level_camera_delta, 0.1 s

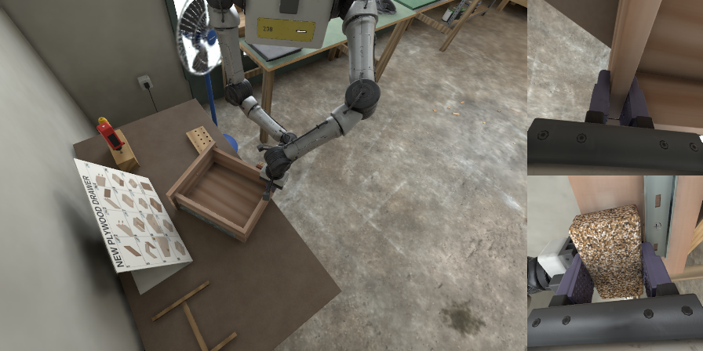R 65 833 546, -50 0 -87, -2 100 2, 54. L 75 828 471, -2 100 0, -88 -2 48, 15. Base. Camera 1700, 4 85 53, 100 -5 0

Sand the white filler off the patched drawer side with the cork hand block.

R489498496500502500490 L500501508501504499485 B500500500
